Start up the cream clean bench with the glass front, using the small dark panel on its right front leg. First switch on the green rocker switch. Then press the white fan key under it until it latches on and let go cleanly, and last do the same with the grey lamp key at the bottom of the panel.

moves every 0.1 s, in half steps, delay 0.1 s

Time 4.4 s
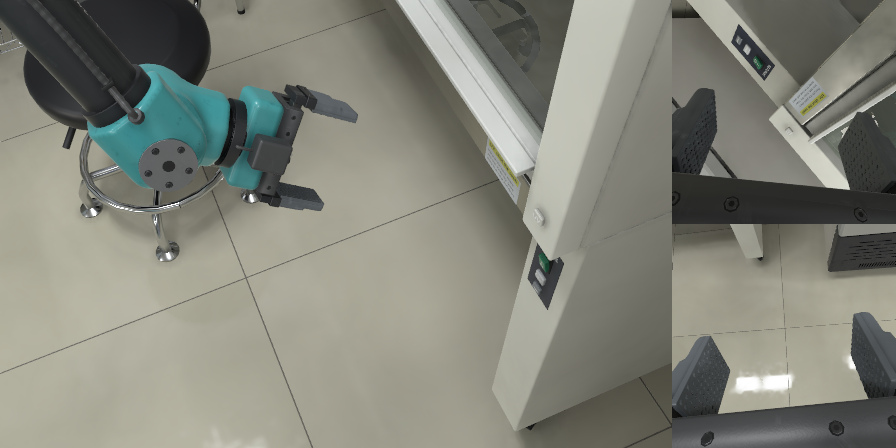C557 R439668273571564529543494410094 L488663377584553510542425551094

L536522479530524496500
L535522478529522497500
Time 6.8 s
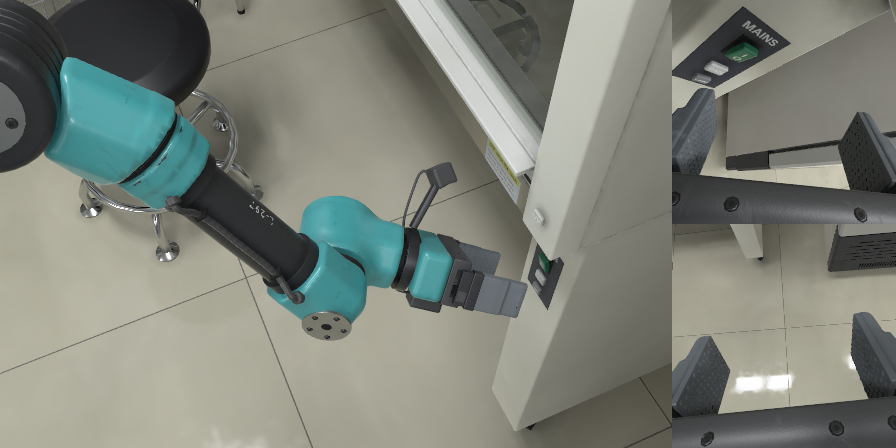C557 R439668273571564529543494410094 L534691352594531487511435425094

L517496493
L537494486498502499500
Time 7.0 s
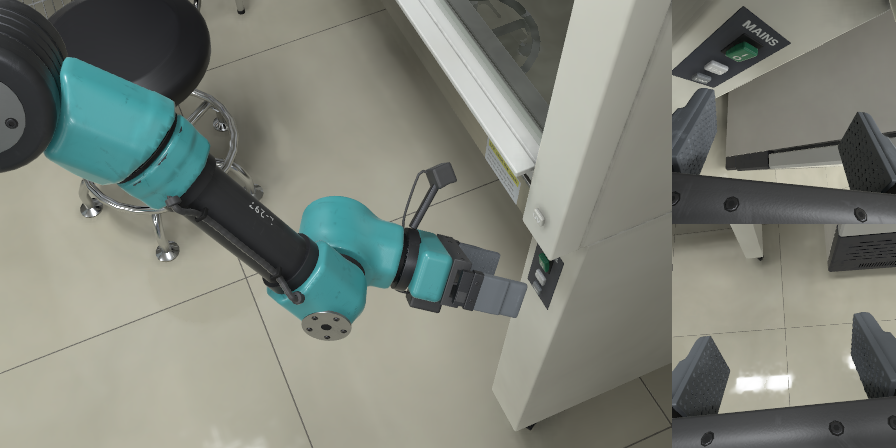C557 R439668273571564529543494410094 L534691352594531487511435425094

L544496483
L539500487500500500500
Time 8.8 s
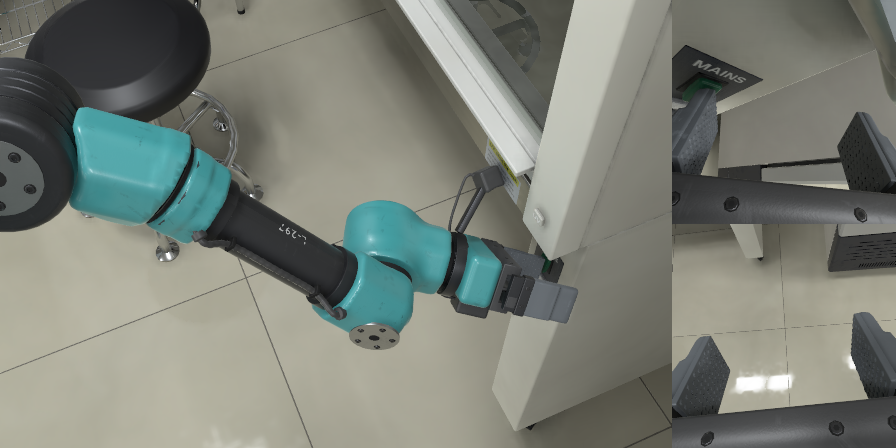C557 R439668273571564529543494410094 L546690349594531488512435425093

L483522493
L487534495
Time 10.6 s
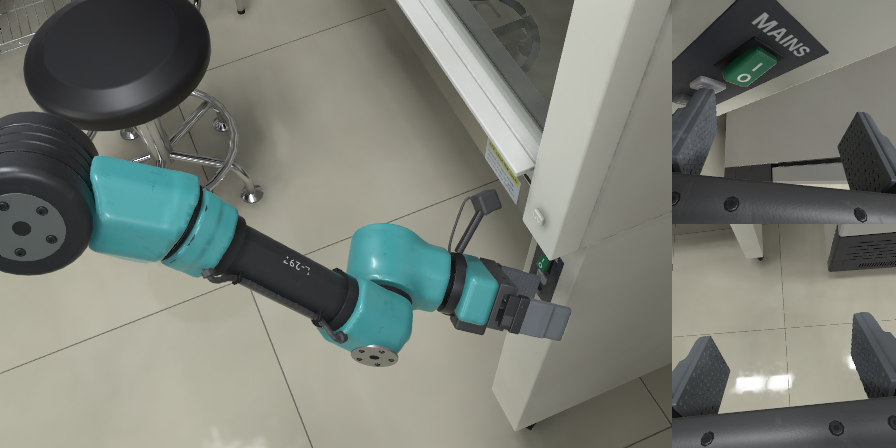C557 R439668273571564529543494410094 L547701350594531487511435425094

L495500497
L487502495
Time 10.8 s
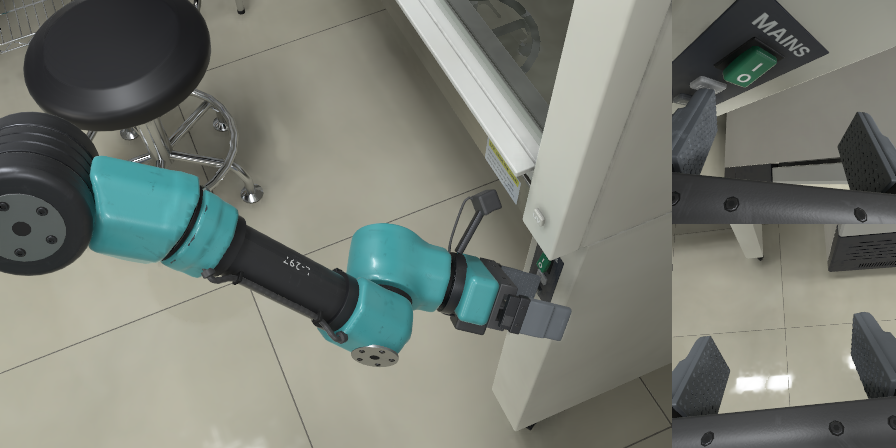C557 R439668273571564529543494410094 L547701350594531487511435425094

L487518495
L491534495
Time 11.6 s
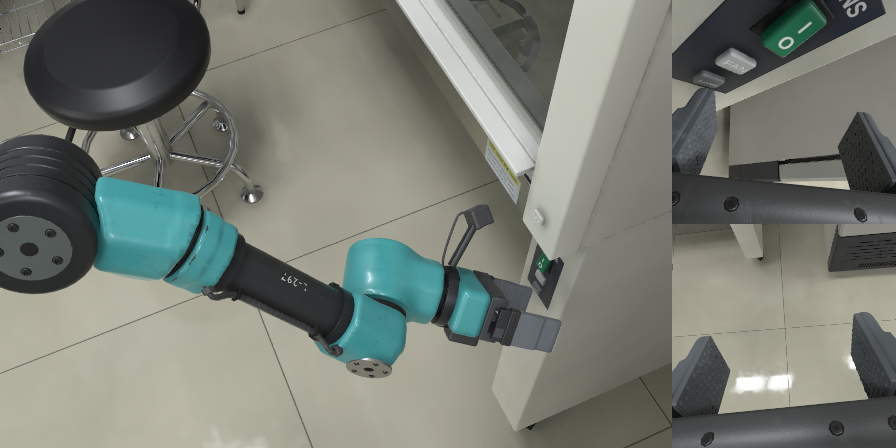C557 R439668273571564529543494410094 L545708349594531486511435425094

L505498503
hold
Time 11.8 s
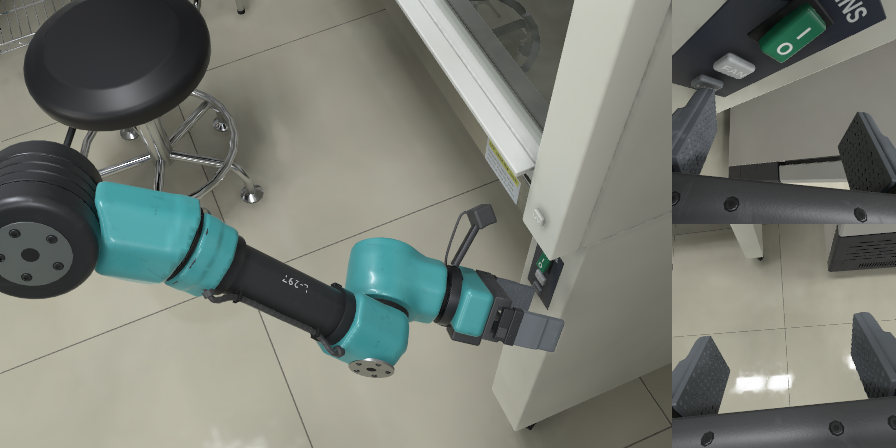C557 R439668273571564529543494410094 L546708349594531487511435425094

L504500502
hold
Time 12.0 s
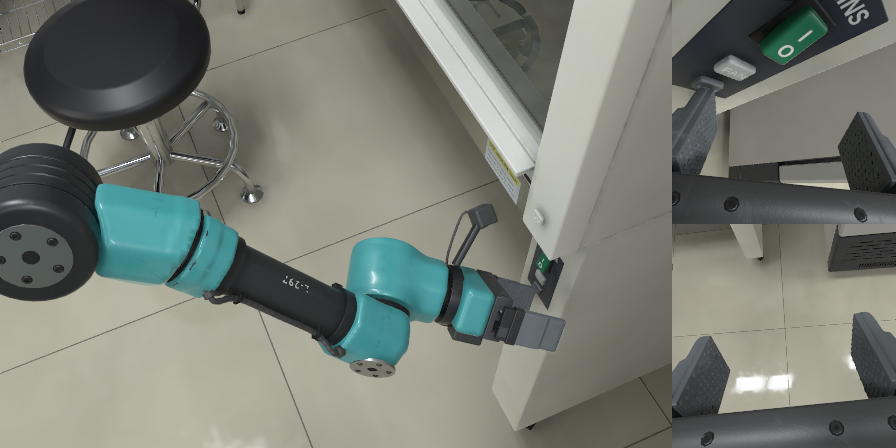C557 R439668273571564529543494410094 L546708349594531487511435425094

L504500502
hold
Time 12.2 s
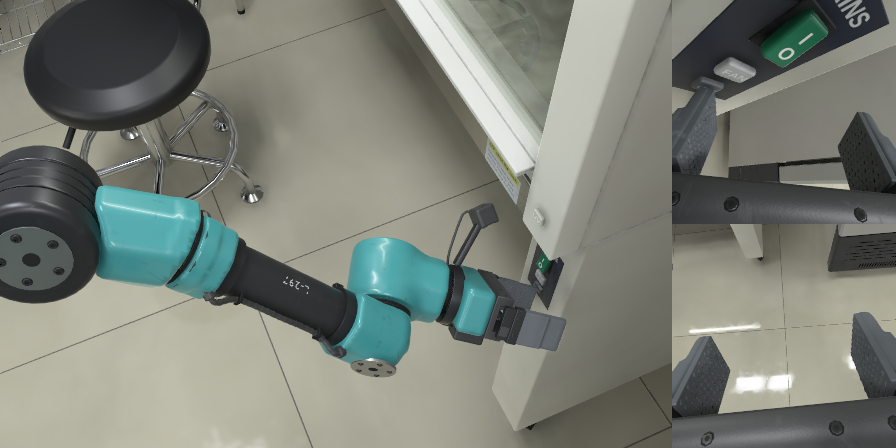C557 R439668273571564529543494410094 L547708350594531487511435425094

hold
L493500496
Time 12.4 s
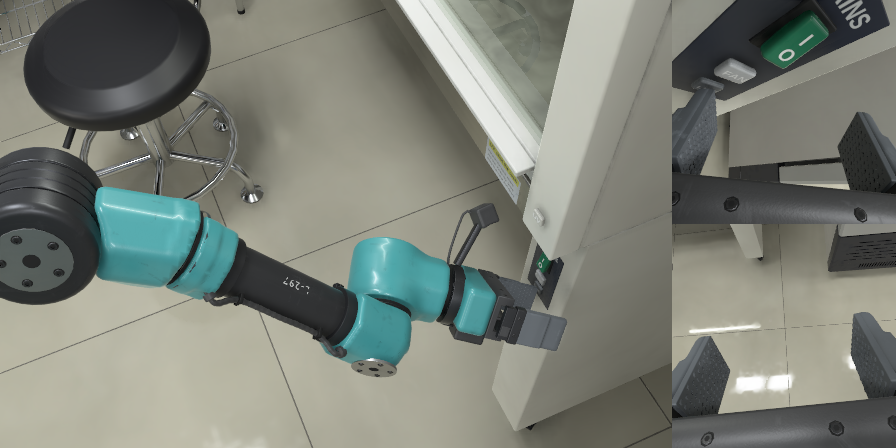C557 R439668273571564529543494410094 L547708350594531487511435425094

L481500494
L458496498501500503500
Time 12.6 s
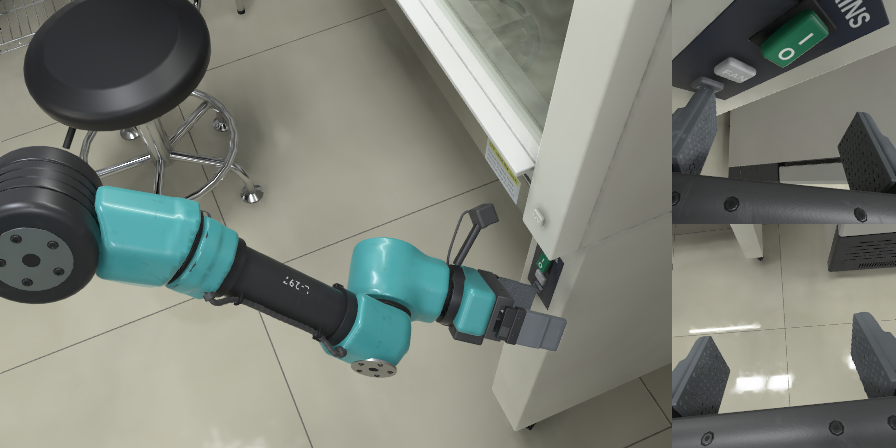C557 R439668273571564529543494410094 L546708349594531487511435425094

L436490504501500510500
L418484508503500520500
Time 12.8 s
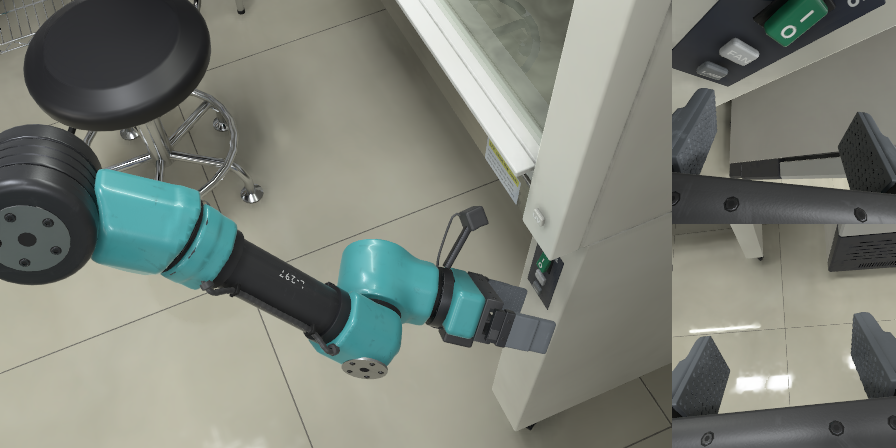C557 R439668273571564529543494410094 L542708349594532487512435425094

L405482508504502530500
L393476508506502535500
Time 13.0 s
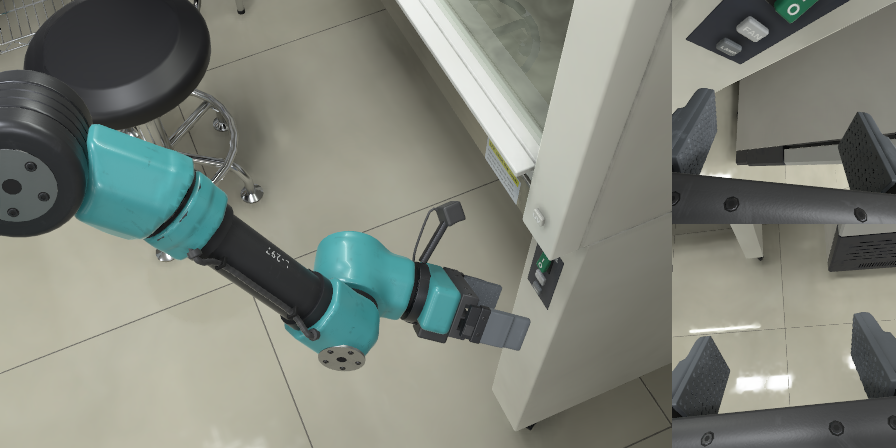C557 R439668273571564529543494410094 L536707350593535487514436425094

L391474509505500537500
L396474507504500539500
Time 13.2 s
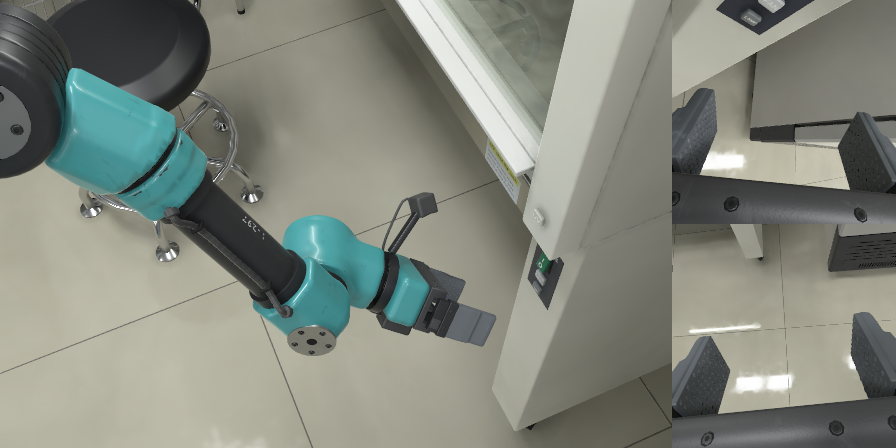C557 R439668273571564529543494410094 L522704351586549488523440423094

L409478508505500537500
L431484506504500530500
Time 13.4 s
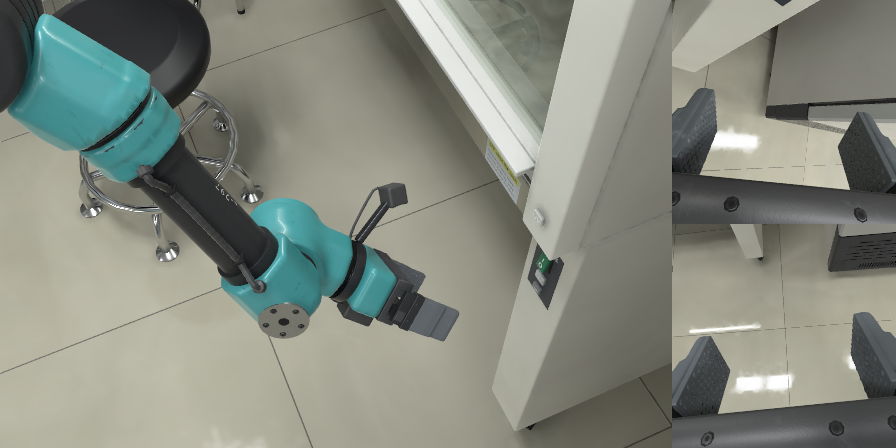C557 R439668273571564529543494410094 L511701352579560489531445422094

L455490503504500522500
L477496501501502514500
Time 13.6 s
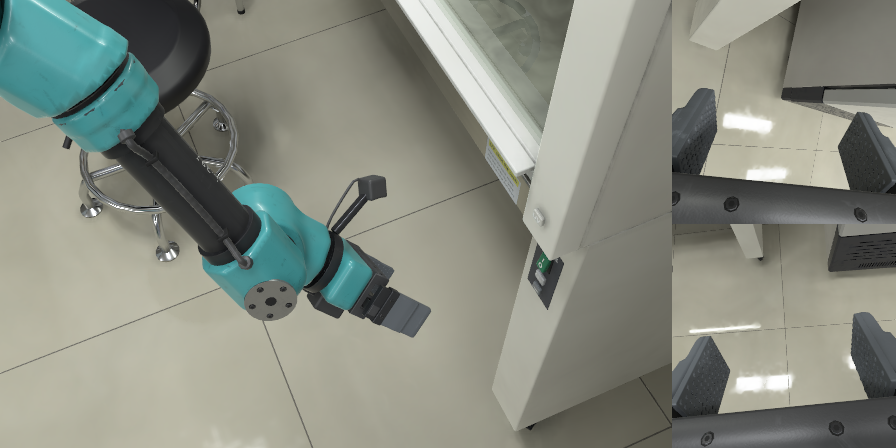C557 R439668273571564529543494410094 L503699352572569490537450421094

hold
hold
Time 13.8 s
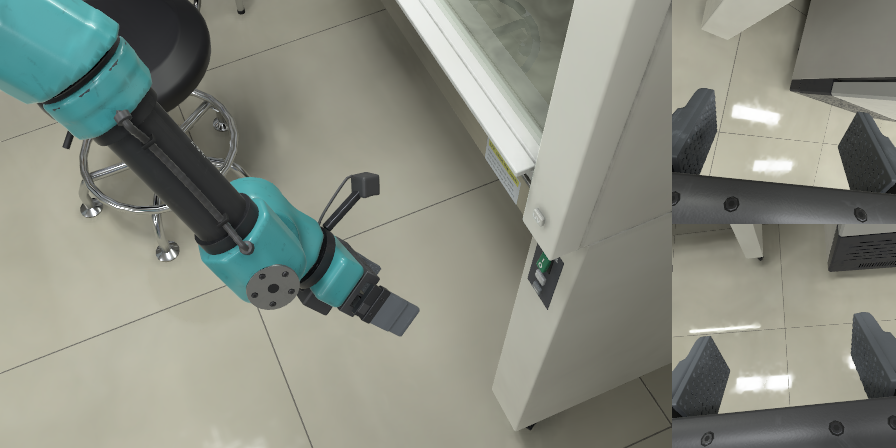C557 R439668273571564529543494410094 L500699352568572490539453421094

L500500500
hold
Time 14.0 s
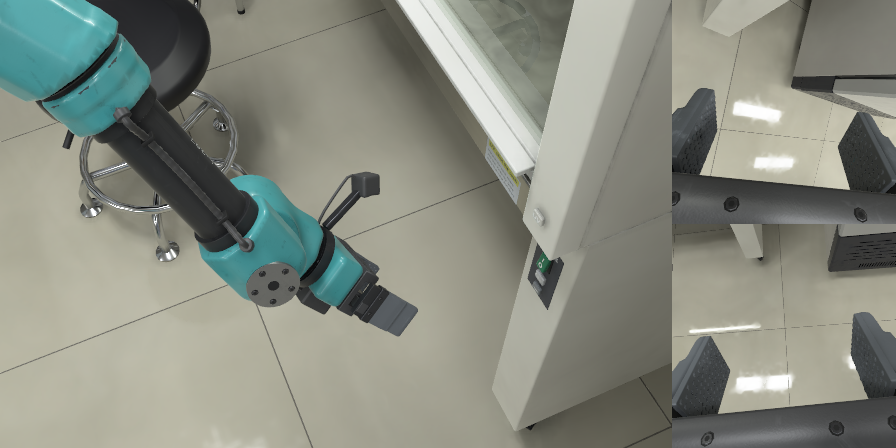C557 R439668273571564529543494410094 L500699352568573490539453421094

hold
hold
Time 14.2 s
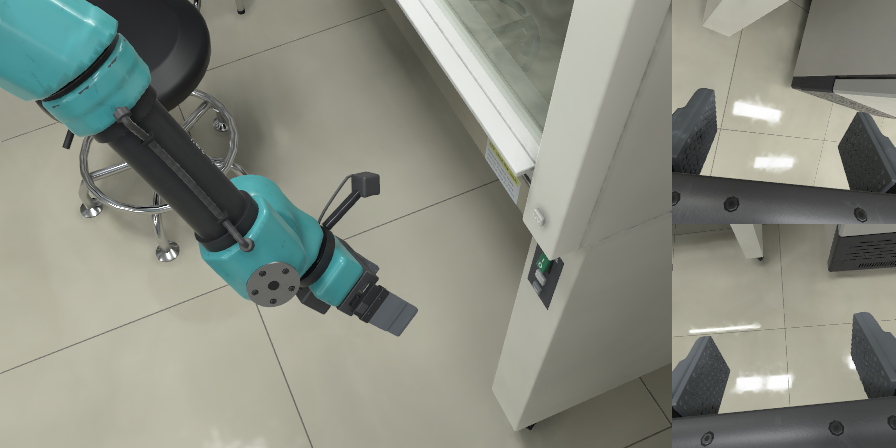C557 R439668273571564529543494410094 L500699352568573490539453421094

hold
hold
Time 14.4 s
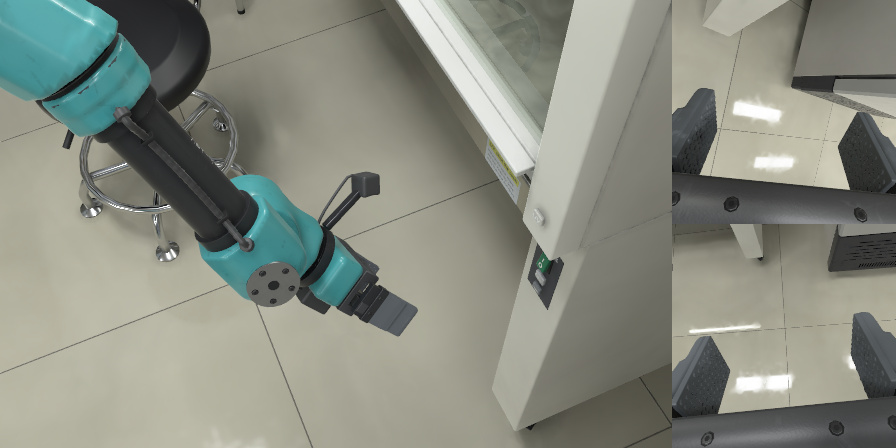C557 R439668273571564529543494410094 L500699352568573490539453421094

hold
hold
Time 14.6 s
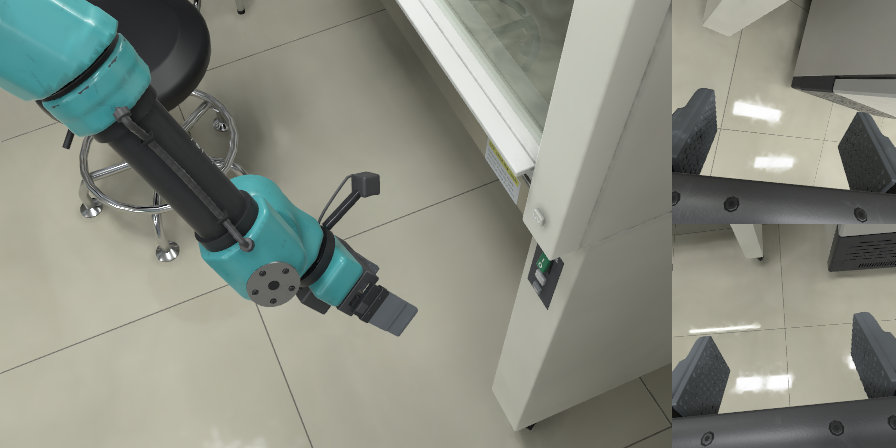C557 R439668273571564529543494410094 L500699352568573490539453421094

hold
hold
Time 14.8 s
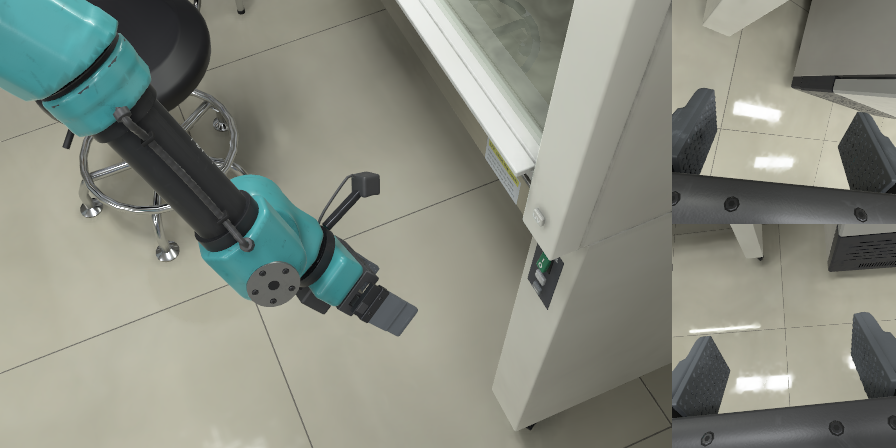C557 R439668273571564529543494410094 L500699352568573490539453421094

hold
hold
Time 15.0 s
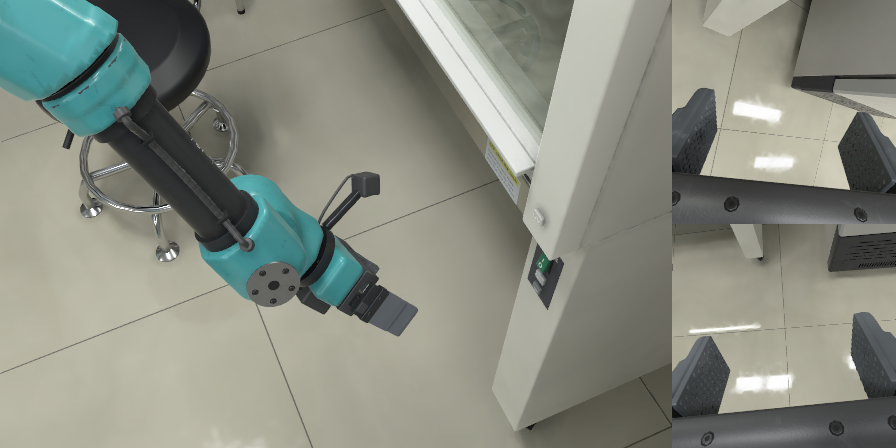C557 R439668273571564529543494410094 L500699352568573490539453421094

hold
hold
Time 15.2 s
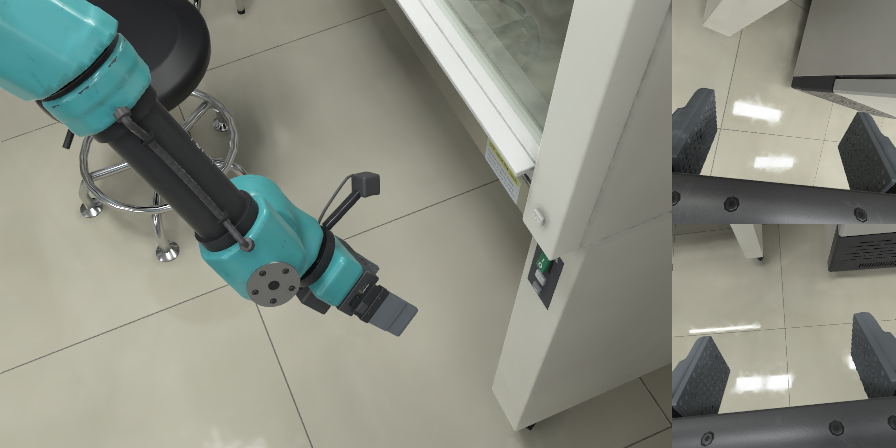C557 R439668273571564529543494410094 L500699352568573490539453421094

done
